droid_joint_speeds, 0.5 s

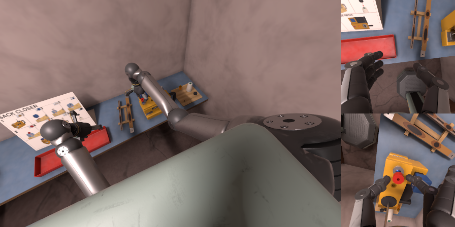R joints 40 -12 -7 61 -21 -103 9, 653 -56 220, 0 -1 -100, 91 42 0, 34, tips 0 -27 145, 23 103 129, 0 25 147, -23 98 133. L joints 3 -7 11 121 -2 -100 75, 524 264 253, 40 -4 -92, -9 -100 1, 68, tips 0 44 145, 23 -42 147, 0 -42 147, -23 -42 147. Torso joints 930. Base. Camera 118 -27 841, 47 -22 -85, -41 -91 0

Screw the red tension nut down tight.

[0.14, -0.03, 0.26, -0.25, -0.95, 0.00, -1.39, 0.73, 0.000, 0.000, 0.000, 0.000, 0.000, 0.000, 0.000, 0.000, 0.000, 0.000, 0.000, 0.000, 0.00, 0.00, 0.00, 0.00, 0.00, 0.00, 0.00, 0.45, 0.000, 0.000, 0.000, 0.000, 0.000, 0.000, 0.000, 0.000, 0.000, 0.000, 0.000, 0.000, 0.000, 0.000, 0.000, 0.000]
